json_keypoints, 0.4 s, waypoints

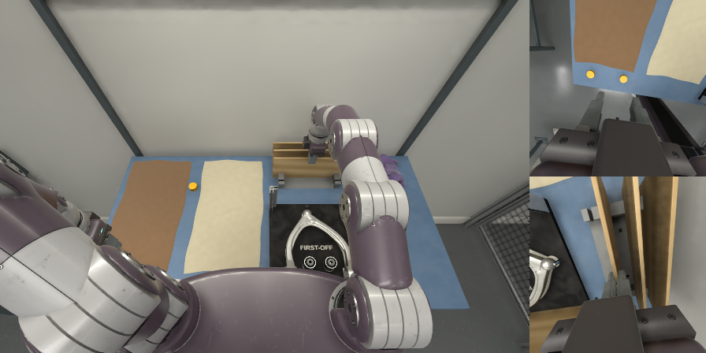R 608 -182 129, 0 1 -100, 100 0 0, 5. L 217 405 267, 0 0 -100, 0 -100 0, 48. Base. Head 0 56. Camera 14 1 892, 56 0 -83, 0 -100 0
{"right": {"points": [608.0, -182.4, 248.5, 595.0, -181.8, 128.6, 620.3, -181.7, 128.5]}, "left": {"points": [217.6, 404.9, 387.4, 216.9, 371.1, 267.4, 217.2, 438.9, 267.5]}, "base": [0.0, 0.0, 0.000], "head": [0.000, 0.977]}

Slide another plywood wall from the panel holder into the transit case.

{"right": {"points": [607.9, -182.4, 260.6, 596.9, -181.8, 140.7, 617.2, -181.6, 140.5]}, "left": {"points": [217.4, 404.8, 387.5, 216.8, 371.0, 267.5, 217.1, 438.9, 267.5]}, "base": [-0.1, -0.1, 0.000]}
